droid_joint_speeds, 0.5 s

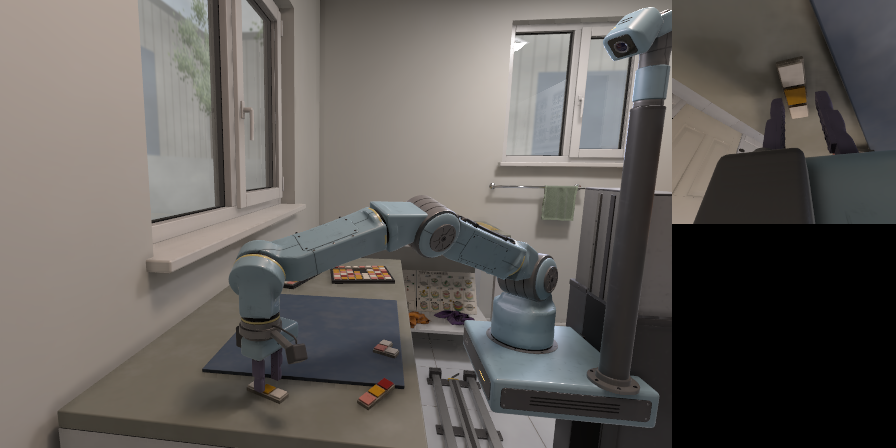R joints -44 63 -21 46 -6 87 26, 616 419 28, 0 0 -100, -39 -92 0, 32. Torso joints 465. Base. Camera 413 978 386, 14 -98 -15, -99 -14 1

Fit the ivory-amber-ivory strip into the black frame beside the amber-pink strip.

[0.00, 0.01, 0.01, 0.03, 0.02, -0.05, 0.00, 0.74, 0.000, 0.000, 0.000, 0.000]
